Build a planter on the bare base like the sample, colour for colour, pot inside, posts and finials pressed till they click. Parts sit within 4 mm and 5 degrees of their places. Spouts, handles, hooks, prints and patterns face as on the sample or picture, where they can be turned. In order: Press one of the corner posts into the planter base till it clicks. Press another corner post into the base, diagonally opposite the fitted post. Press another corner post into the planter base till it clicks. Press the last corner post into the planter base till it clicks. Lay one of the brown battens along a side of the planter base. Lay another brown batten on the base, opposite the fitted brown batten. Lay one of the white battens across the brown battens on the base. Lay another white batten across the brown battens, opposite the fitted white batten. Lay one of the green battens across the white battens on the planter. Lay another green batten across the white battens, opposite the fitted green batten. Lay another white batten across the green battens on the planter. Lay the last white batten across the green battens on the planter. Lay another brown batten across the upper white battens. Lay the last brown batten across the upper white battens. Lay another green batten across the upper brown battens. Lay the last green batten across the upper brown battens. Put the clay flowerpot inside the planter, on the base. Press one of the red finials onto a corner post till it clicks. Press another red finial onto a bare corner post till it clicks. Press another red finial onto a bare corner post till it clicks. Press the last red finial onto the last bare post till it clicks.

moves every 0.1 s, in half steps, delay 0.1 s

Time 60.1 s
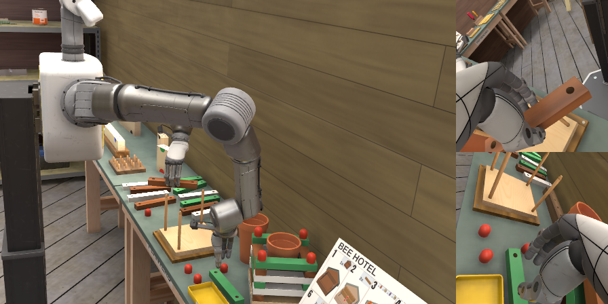C519 R509700582500600500508500600035t514525634i525576635m506576635r489577631e507571525 L462675669500600500515500599027t515471634i525428635m506428635r489429631e411623756

L502490467500538500500t501479494
L502490467500540500500t501479494
L504490468500540500500t501479494
L504490468500538500500t501479494
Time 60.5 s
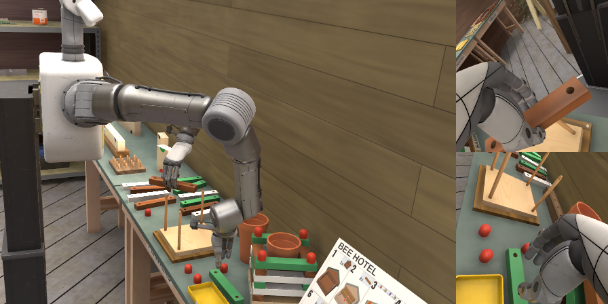C519 R509700582500600500508500600035t514525634i525576635m506576635r489577631e507571525 L464673662500600500542500591027t515471634i525428635m506428635r489428631e424622750

L503490470500538500500t500479494
L501488469500540500500t500479494
L501490469502540501500t500479494
L504492468502538501500t500479494
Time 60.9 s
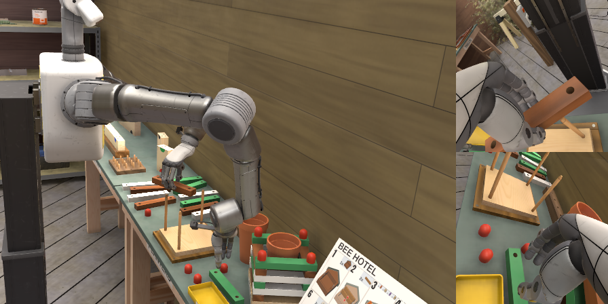C519 R509700582500600500508500600035t514525634i525576635m506576635r489577631e507571525 L465672656500600500566500575027t515471634i525428635m506428635r489428631e436621742

L503494470500536500500t500479494
L502498471500536500500t500479494
L501506473500534500500t500479494
L502516476500530500500t500479494
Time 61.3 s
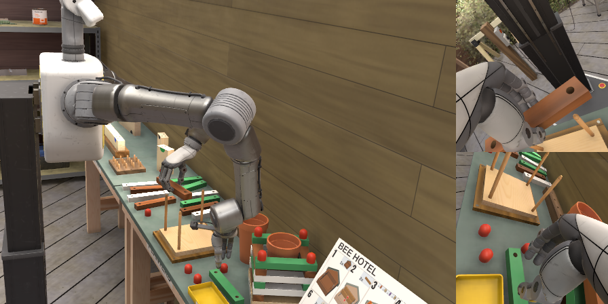C519 R509700582500600500508500600035t514525634i525576635m506576635r489577631e507571525 L466671649500600500583500556027t515471634i525428635m506428635r489428631e445620733

L500528484500520500500t500479494
L498536492500512500500t500479494
L497526496t500479494
Lt500479494
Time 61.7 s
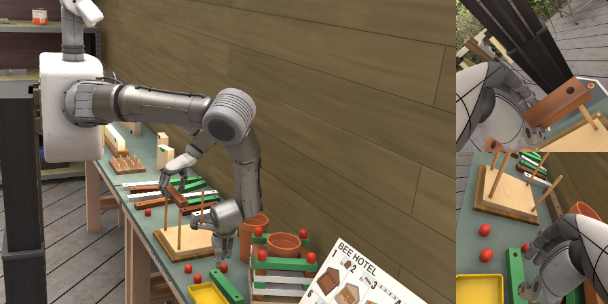C519 R509700582500600500508500600035t514525634i525576635m506576635r489577631e507571525 L466677646499600500590500544027t515471634i525428635m506428635r489428631e448623728

Lt500480494
Lt500480494
Lt500479494
Lt500479494
L496498503t500480494
Lt500480494
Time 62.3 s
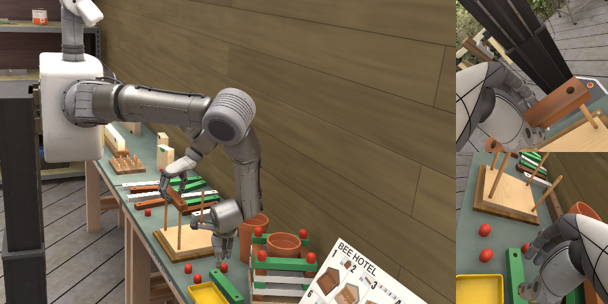C519 R509700582500600500508500600035t514525634i525576635m506576635r489577631e507571525 L466678646500600500590500544027t515471634i525428635m506428635r489428631e448623728

L496498503t500480494
Lt500480494
L497498501500502500500t500480494
Lt499480494r500504499
L497502501498502499500t499480494
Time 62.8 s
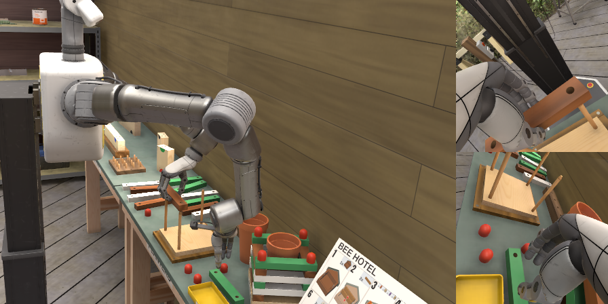C519 R509700582500600500508500600035t514525634i525576635m506576635r489577631e507571525 L466678646500600500590500543027t515471634i525428635m506428635r489428631e448623728

L497506501498506499500t499480494i499510498
L497510501498506499500t499480494
L497512501499506497500t499480494
L497514501t499480494
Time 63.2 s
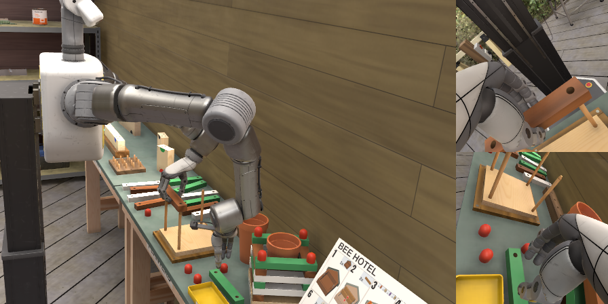C519 R509700582500600500508500600035t514525634i525576635m506576635r489577631e507571525 L466679646500600499591500541027t515471634i525428635m506428635r489428631e448624727

L497516501t499480494
L496524503t499480494
L496538503t499480494
L497554501t499480494
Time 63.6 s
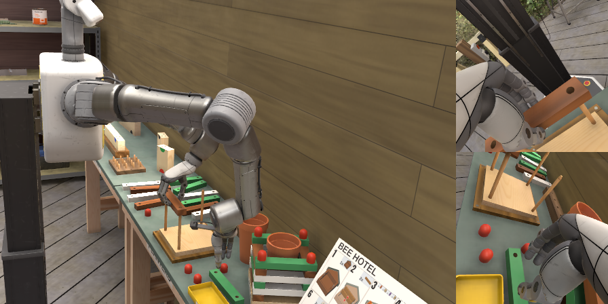C519 R509700582500600500508500600035t514525634i525576635m506576635r489577631e507571525 L466684646501600499592500539027t515471634i525428635m506428635r489428631e446627726

L497566501t499480494
L497570501500500500500t499480494
L497570501t499480494m500505499
L497572501t499480494
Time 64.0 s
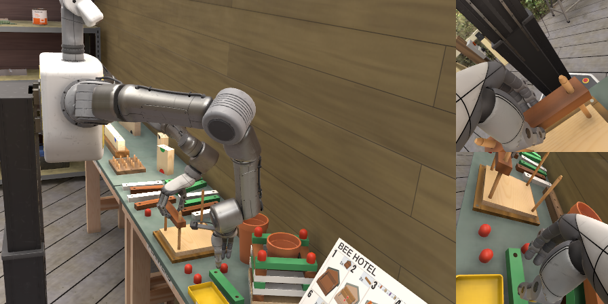C519 R509700582500600500508500600035t514525634i525576635m506576635r489577631e507571525 L466698646500600500592500540027t515471634i525428635m506428635r489429631e444634723

L497572501t499480494
L497566501t499480494
L497556501t499480494m500506498
L497540501t499480494
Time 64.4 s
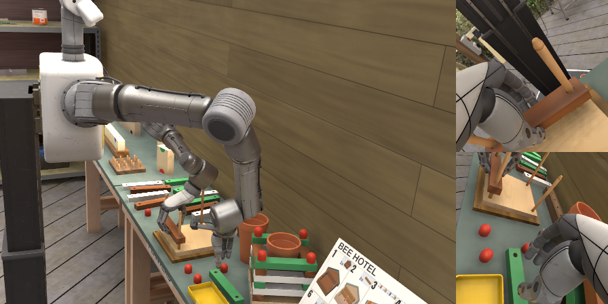C519 R509700582500600500508500600035t514525634i525576635m506576635r489577631e507571525 L466712646500600499592500540027t515471634i525428635m506428635r489428631e441640719

L497522501t499480494
L497508501t499490498i500505499m500503499r500502499
L497502501t500499500i500500501m500500501r500501500
Lt500501500i500499500m500499500r500499500
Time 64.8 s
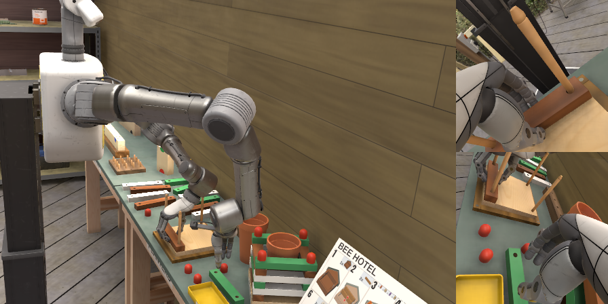C519 R509700582500600500508500600035t514525634i525576635m506576635r489577631e507571525 L466717646500600499592500540028t515471634i525427636m506428635r489428631e441641718

Lm500499500
Lt500500499i500499499m500499499r500498500
Lt500501500i500499500m500498500r500498500
Lt499504500i500495500m500495500r500495500
Lt499505500i500495500m500495500r500494500
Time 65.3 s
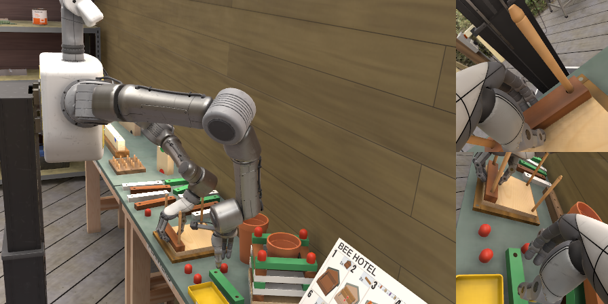C519 R509700582500600500508500600035t514525634i525576635m506576635r489577631e507571525 L466717646500600499592500540034t514474634i525424636m506424635r489425631e441641718

hold
Li500499500
hold
hold
L497470501t500498500i500502500m500502500r500502500
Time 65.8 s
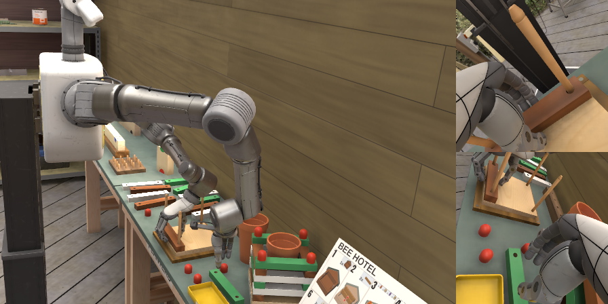C519 R509700582500600500508500600035t514525634i525576635m506576635r489577631e507571525 L466717646500600499592500540041t514478634i525421636m506421635r489420631e441641718

L497438501t500497500m500501500
L497408501t501490499i500505499m500503499r500502500
L496392503t500499500i500501500m500501500
L496382503t500495499i500504499m500502499
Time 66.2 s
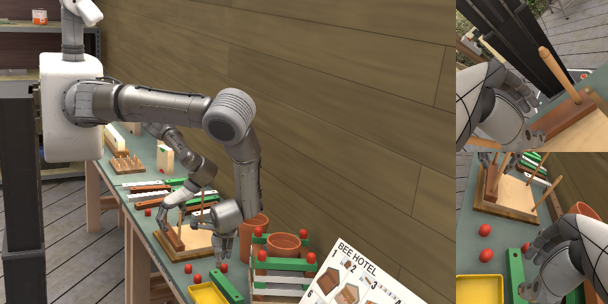C519 R509700582500600500508500600035t514525634i525576635m506576635r489577631e507571525 L466701646501600499592499540032t515472633i525425635m506423635r489423631e443635723

L496382507t499503501i500499501m500500501
L487388520499492502500i500499500
L474404540499484502500
L456444569501472503500i500499500
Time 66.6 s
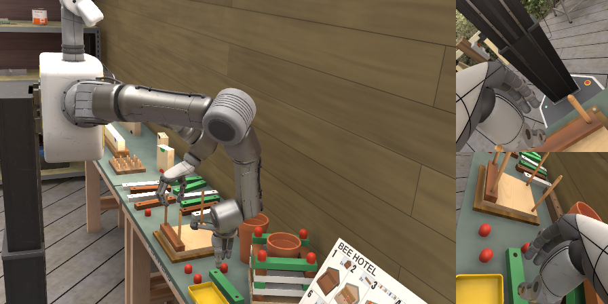C519 R509700582500600500508500600035t514525634i525576635m506576635r489577631e507571525 L464679650501600499590499544035t514475634i525424635m506423636r489423631e443624732

L443488589501466503500
L437518600499462502500
L435532599500462500500
L439538596502462501500e374484577
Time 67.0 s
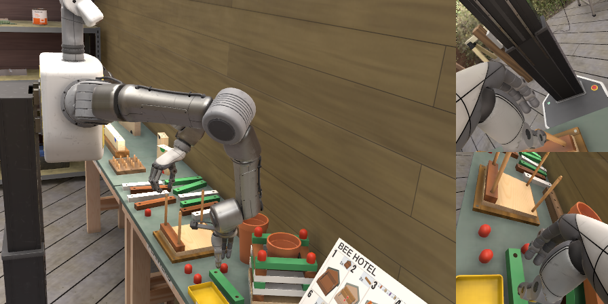C519 R509700582500600500508500600035t514525634i525576635m506576635r489577631e507571525 L452680668501600499575500566036t514475634i525423635m506423636r489423631e421623751

L441538596502462501500
L447538599500462500500
L448538601500462500500
L453538604500462500500
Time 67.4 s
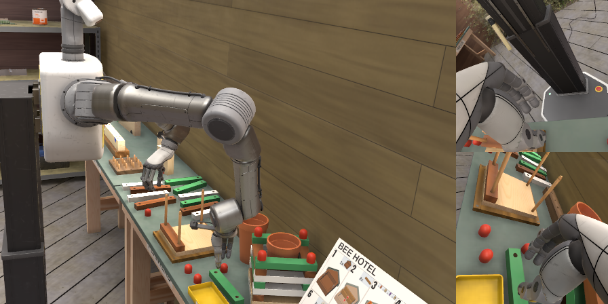C519 R509700582500600500508500600035t514525634i525576635m506576635r489577631e507571525 L441688688501600500555500583036t514475634i525423635m506423636r489423631e395617763

L459538605500462500500
L465538606500462500500
L470538606502462501500
L474538607502462501500
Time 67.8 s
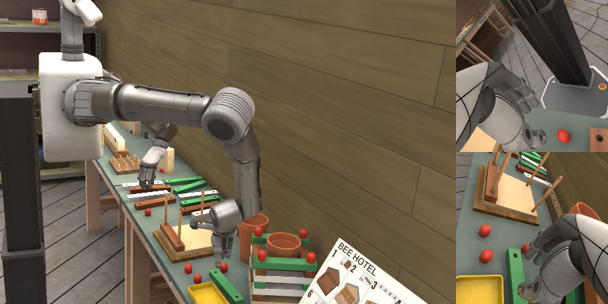C519 R509700582500600500508500600035t514525634i525576635m506576635r489577631e507571525 L434696710500600500530500595036t514475634i525423635m506423636r489423631e375608768

L479538607500464500500
L482538609500464500500
L488538611502462501500
L490538611502462501500
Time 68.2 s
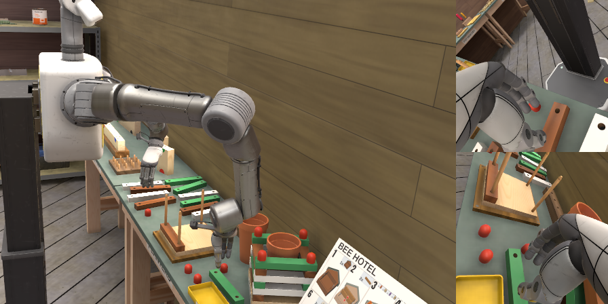C519 R509700582500600500508500600035t514525634i525576635m506576635r489577631e507571525 L431704733500600499504501600036t514475634i525423635m506423636r489423631e365603768

L491536609501462498500e489500499
L489536608501464498500
L490534603503466499500
L492536578502474501500
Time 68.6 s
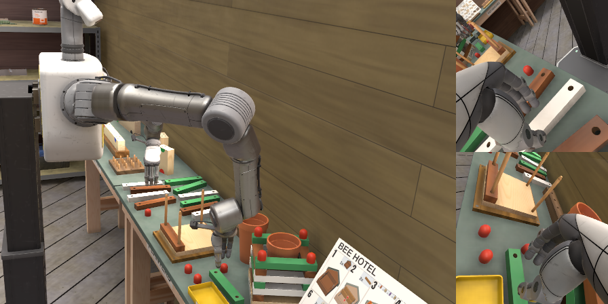C519 R509700583500600500508500600035t514525634i525576635m506576635r489577631e507571525 L429712755500600499478501598036t514475634i525423635m506423636r489423631e363604768

L496534550502482501500
L498522521
hold
hold
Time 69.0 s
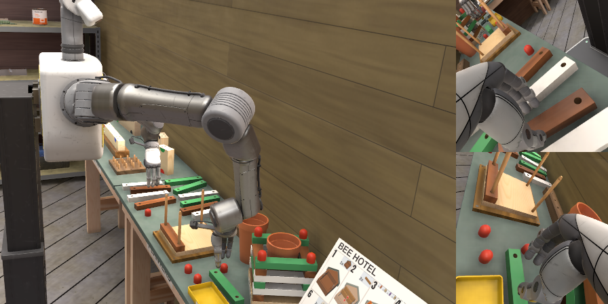C519 R509700583500600500508500600035t514525634i525576635m506576635r489577631e507571525 L428717763500600499470501595036t514475634i525423635m506423636r489423631e363608767

hold
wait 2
L499498497
L500498496
hold
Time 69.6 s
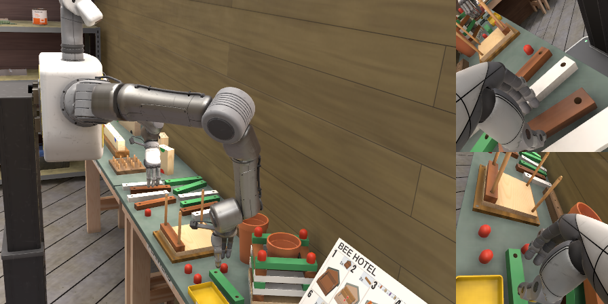C519 R509700583500600500508500600035t514525634i525576635m506576635r489577631e507571525 L428717762500600500470500596036t514475634i525423635m506423636r489423631e363608767

hold
hold
L499500497
L499504497
L499508497
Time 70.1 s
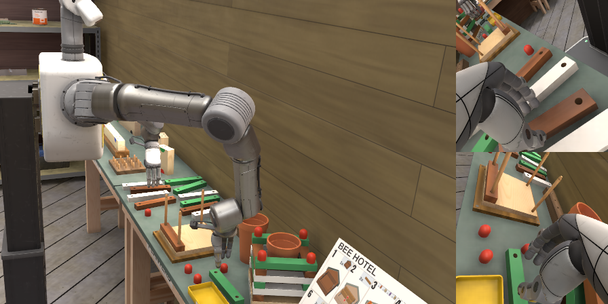C519 R509700583500600500508500600035t514525634i525576635m506576635r489577631e507571525 L429717762500600500470500596036t514475634i525423635m506423636r489423631e364609767

L498510499
L498510499
L499510497
L499510497
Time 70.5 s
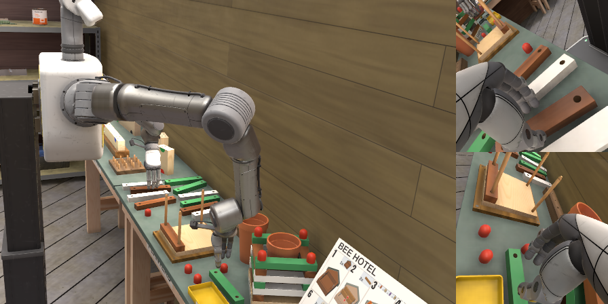C519 R509700583500600500508500600035t514525634i525576635m506576635r489577631e507571525 L429719762500600500470500596036t514475634i525423635m506423636r489423631e364611766

L497510496
L499506493
L501502489
L502498488
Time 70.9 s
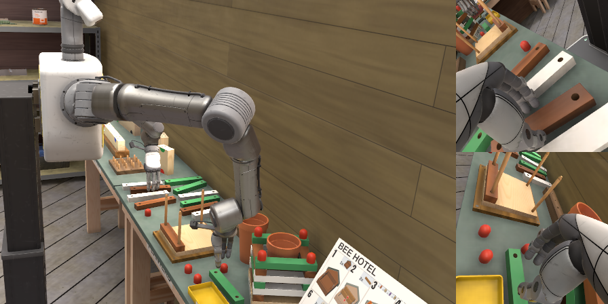C519 R509700583500600500508500600035t514525634i525576635m506576635r489577631e507571525 L429721761500600500470500596036t514475634i525423635m506423636r489423631e365612766

L503498486
L503498486
L503498486
Lt500500499
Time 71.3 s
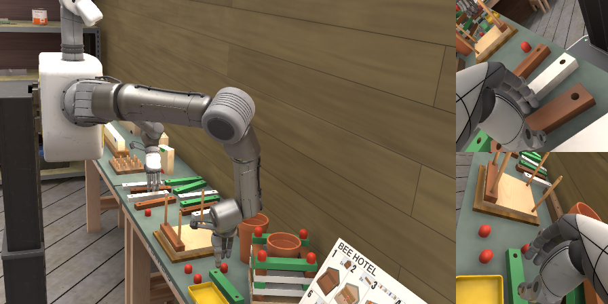C519 R509700583500600500508500600035t514525634i525576635m506576635r489577631e507571525 L430721759500600500470500596036t514475635i525423635m506423636r489423631e365612766

L498498499
L496500507
L496502507
L497506505
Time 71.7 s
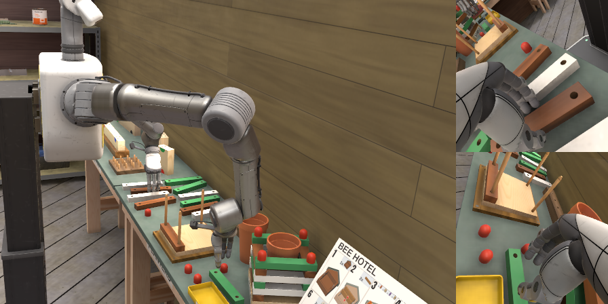C519 R509700583500600500508500600035t514525634i525576635m506576635r489577631e507571525 L429721759500600500471500596036t514475634i525423635m506423636r489423631e365613766

L496508503t500500501
L496510503
L497510501
L498498499500500500500
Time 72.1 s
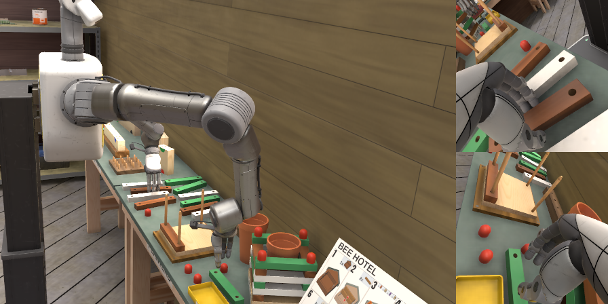C519 R509700582500600500508500600035t514525634i525576635m506576635r489577631e507571525 L429723760500600499470501596036t514475634i525423635m507423635r489423631e365614765

hold
hold
hold
hold
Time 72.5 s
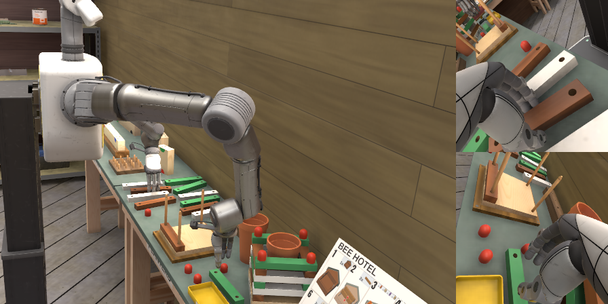C519 R509700583500600500508500600035t514525634i525576635m506576635r489577631e507571525 L429722760500600499470501596036t514475635i525423635m507423636r489423631e365614765

hold
Lm500500499
hold
L497498501502500501500t501496500i500503500m500504500r500503500
Lt501494500i500505500r500505500
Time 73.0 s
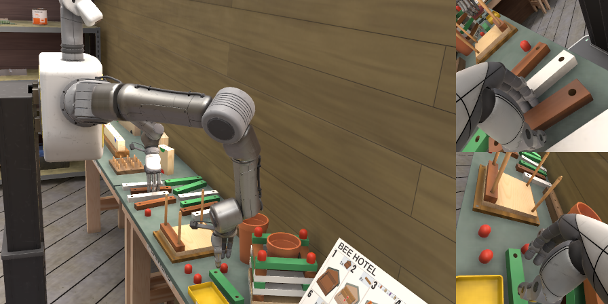C519 R509700583500600500508500600035t514525634i525576635m506576635r489577631e507571525 L429723760500600499470501596036t514475635i525423635m506423635r489423631e365613765

L498496499t500503500i500497500m500497500r500497500
Lt499506500
Li500495500m500495500
Lm500498500
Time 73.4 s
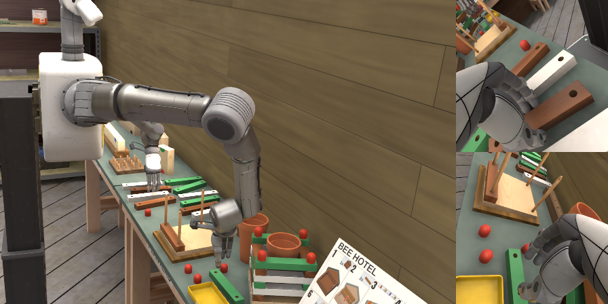C519 R509700583500600500508500600035t514525634i525576635m506576635r489577631e507571525 L429722760500600500470500596039t514477635i525422636m506422635r489421631e365613766

hold
hold
L498488499
L499466497
L499458497
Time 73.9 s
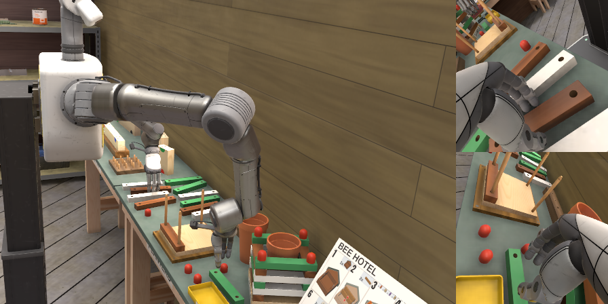C519 R509700583500600500508500600035t514525634i525576635m506576635r489577631e507571525 L429721760500600500470500596042t514478635i525421636m506420635r489420631e364611766

L497472496
hold
hold
hold
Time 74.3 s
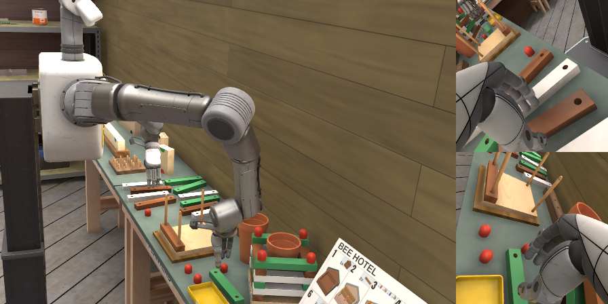C519 R509700583500600500508500600035t514525634i525576635m506576635r489577631e507571525 L429716760500600500470500596042t514478635i525421636m506420635r489420631e363609767

L501478494500498500500
L505458482501496498500
L511462454501488498500
L519484424500482500500
